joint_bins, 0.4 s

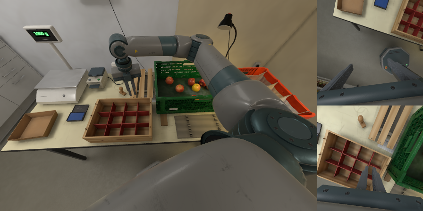R joints 84 30 -81 109 -93 97 -90, 559 -106 227, 0 0 -100, -20 -98 0, 15. L joints 96 88 -71 133 108 -108 48, 354 452 349, 0 0 -100, 0 -100 0, 128. Torso joints 705. Base. Head -29 54. Camera 119 -36 681, 51 -28 -81, -48 -88 0

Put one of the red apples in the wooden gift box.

128 128 128 129 128 128 129 29 128 129 128 128 128 128 127 255 128 142 90 143 128 128
